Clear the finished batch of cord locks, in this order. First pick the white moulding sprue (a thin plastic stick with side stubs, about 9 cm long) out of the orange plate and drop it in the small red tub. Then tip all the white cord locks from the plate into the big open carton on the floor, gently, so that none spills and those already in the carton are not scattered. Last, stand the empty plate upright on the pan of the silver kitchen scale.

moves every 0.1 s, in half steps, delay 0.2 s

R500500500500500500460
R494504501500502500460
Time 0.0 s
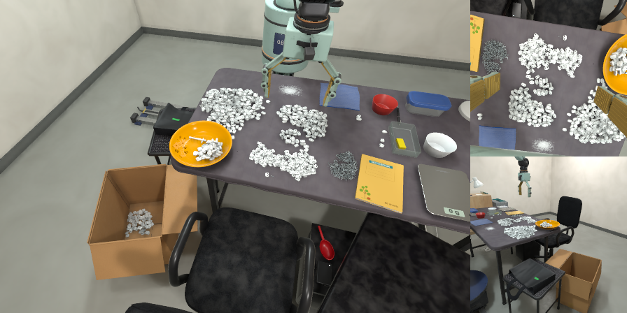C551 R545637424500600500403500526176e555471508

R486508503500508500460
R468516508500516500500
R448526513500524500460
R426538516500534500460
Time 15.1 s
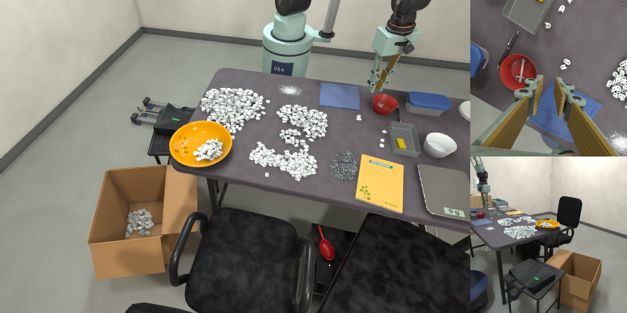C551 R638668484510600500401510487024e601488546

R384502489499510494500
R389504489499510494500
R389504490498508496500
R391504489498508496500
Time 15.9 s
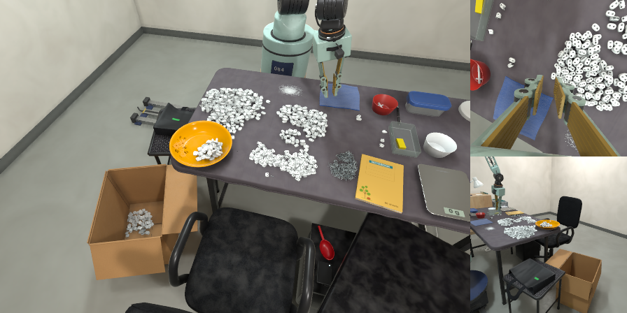C551 R589669478525597496403525501024e568486542

R390504488498510496500
R389506489499510494500
R386506488499510494500
R386504488499510494500
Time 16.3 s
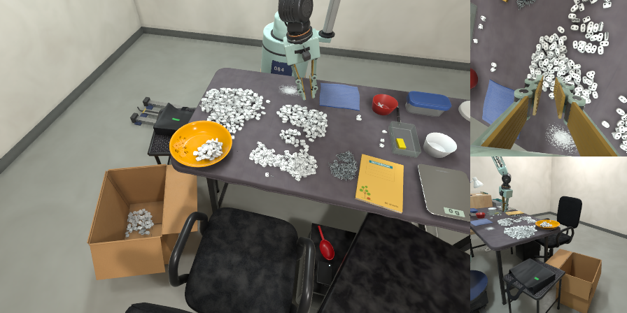C551 R564670475532595492406532507024e551488540

R383504487499510494500
R376506486499510494500
R373504486498510492500
R369504486498510492500
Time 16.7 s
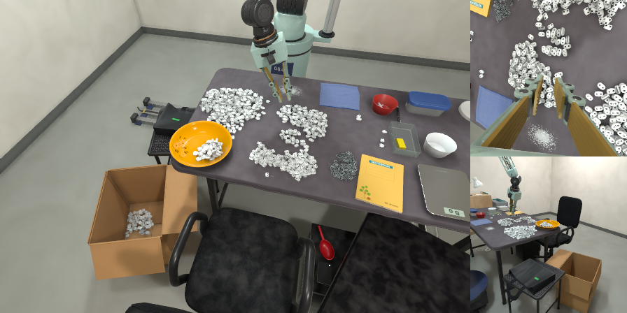C551 R538670472538592489409540513024e532493539

R366504485498510492500
R365504483497512490500
R365506483497512490500
R365504483497512490500
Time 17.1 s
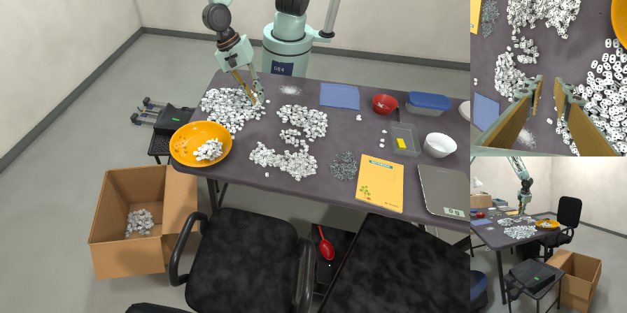C551 R509671469545588484414548519024e511501538

R365504483497512490500
R366506485497512490500
R367506482497512490500
R367504482497512490500
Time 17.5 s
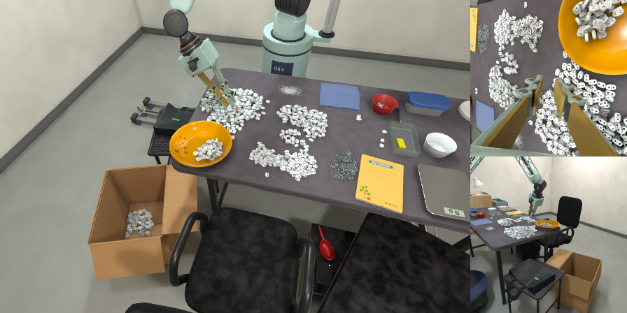C551 R479671465552583479421556525024e490512538

R367504482497512490500
R365506483494514489500
R368506484494514489500
R372506484494512489500
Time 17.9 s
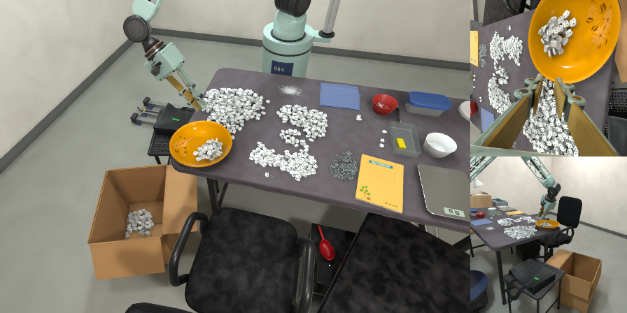C551 R450672461557578474428563531024e470527539

R385510482495512491500
R400520480495512491500
R427532479496510493500
R467552477495508496500
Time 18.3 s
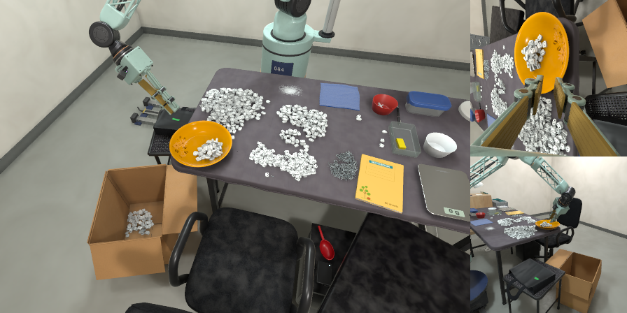C551 R424673458561573468436569534024e453546540

R504560477
R515550482
R515528490
R507510496
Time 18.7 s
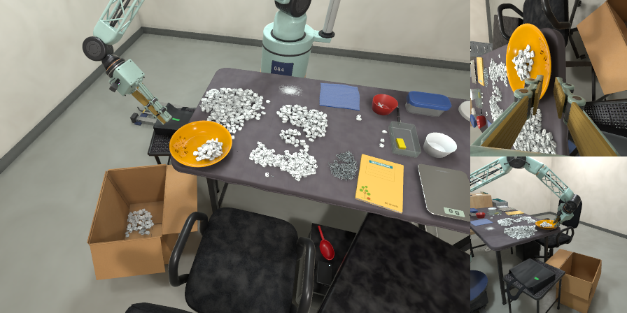C551 R421685454562570466439571535024e448557537

hold
R500500500
hold
R502502499
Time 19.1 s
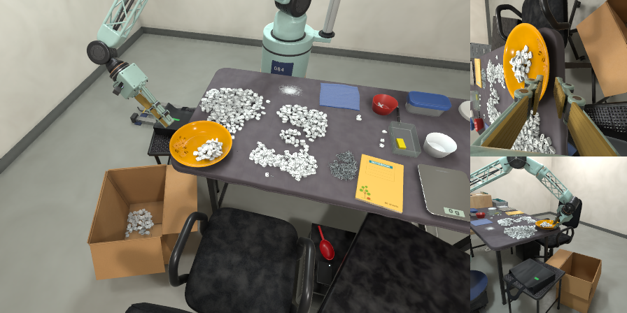C551 R422686454561571465439571535024e449556537

R505506497
R510512492
R517520489
R525526486
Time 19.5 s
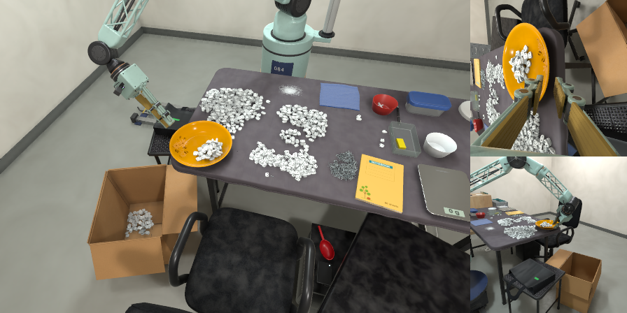C551 R423687453561571465439571535024e449556536

R528530485
R530532484
R528532485
R525528486
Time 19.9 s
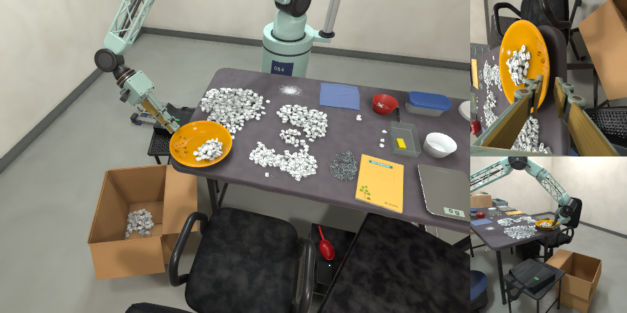C551 R429694450561571465439571535024e450558532

R516518491
R509510495
hold
hold
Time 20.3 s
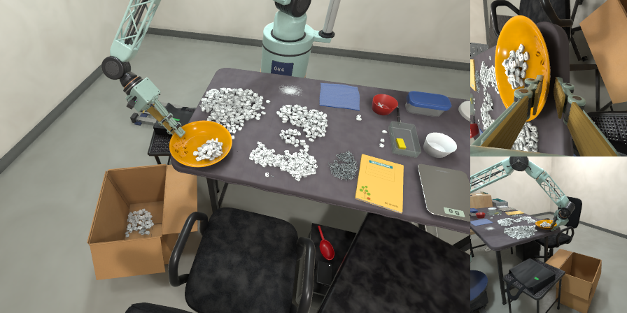C551 R432698447561571465439571535024e451560530

R500500500500500500476
hold
hold
hold
hold
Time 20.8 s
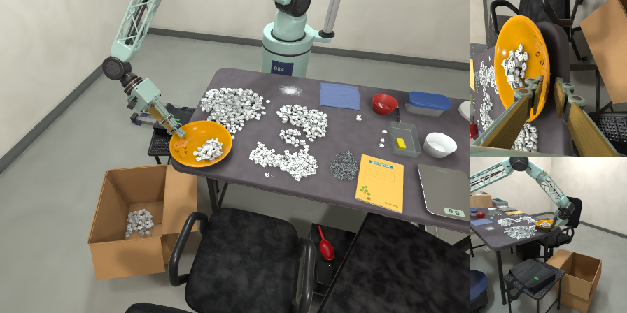C551 R433698447561571465439571535023e451560530

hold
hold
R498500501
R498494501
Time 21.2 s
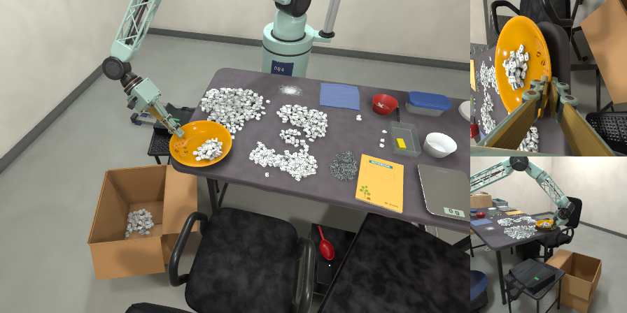C551 R433698447562570465439571535005e451560530

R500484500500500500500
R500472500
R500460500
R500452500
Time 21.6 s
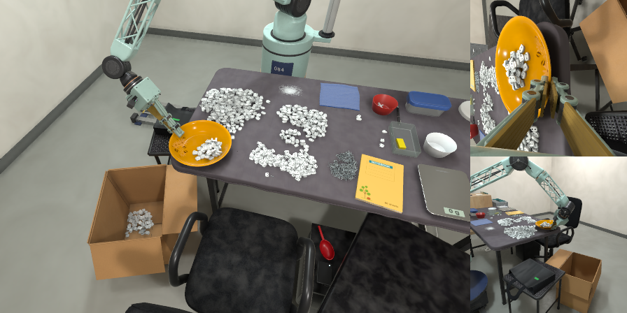C551 R433697447561571465438570536005e452558530

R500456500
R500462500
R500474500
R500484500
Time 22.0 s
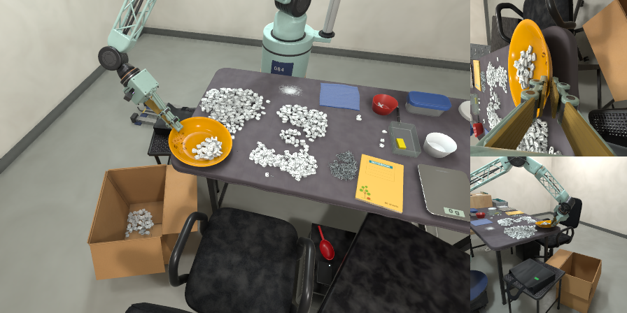C551 R433687447561571465439570536008e455551532

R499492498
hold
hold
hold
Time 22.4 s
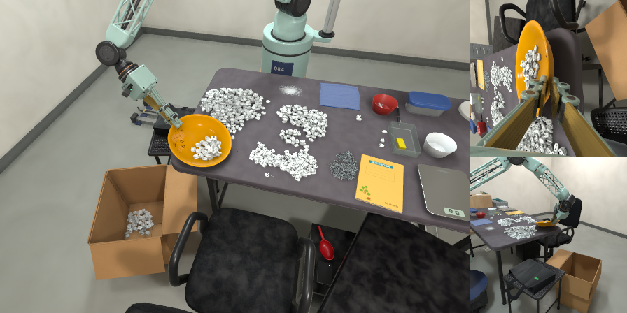C551 R433683447561571465439571536009e455551532

R501506502
R501512502
R500522500
R500532500
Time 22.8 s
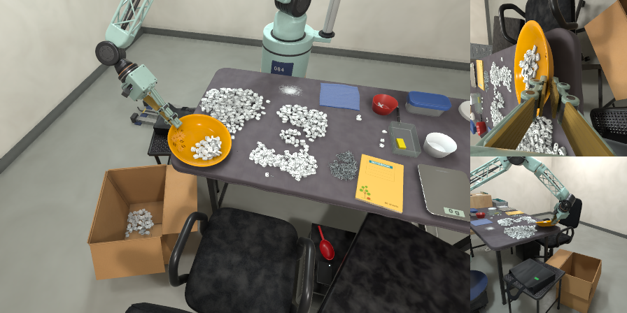C551 R433684447561571465439570536006e455551532

R500540500
R500540500
R498534501
R500528500
